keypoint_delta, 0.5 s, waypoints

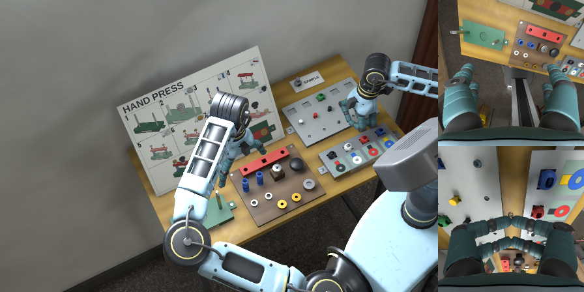R 243 1419 947, -19 98 -8, 43 1 -90, 0, tips 19 -7 109, 19 8 110, -19 6 108, -19 -6 108. L -83 1214 717, 0 100 0, 77 0 64, 112, tips 19 66 131, 19 -66 131, -19 -66 131, -19 66 131. Base. Camera 1458, -9 84 53, 99 11 0

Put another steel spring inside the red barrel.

R511493452500499498500499498t500503498i500495496m500497498r500503498 L500500500500500500500500500 B500500500
